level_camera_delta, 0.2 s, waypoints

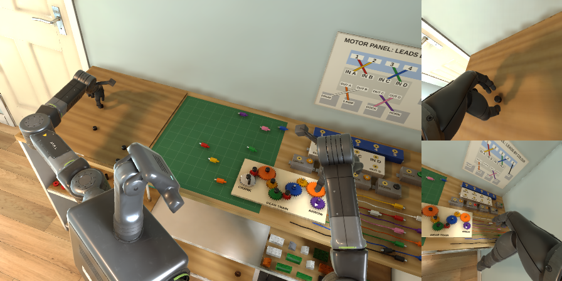R 361 734 581, 0 100 0, 75 0 66, 96, tips 15 -12 123, 21 106 124, 4 106 125, -13 107 122, -28 104 102. L -464 1019 1207, 0 100 0, 14 0 -99, 36, tips 15 -21 125, 24 -73 126, 6 -73 126, -10 -40 66, -21 -39 59. Base. Camera 1058, 3 72 69, 100 -4 0

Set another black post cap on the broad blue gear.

R500500500500500500500 L502500499t500500500m500500500l500500500 B500500500
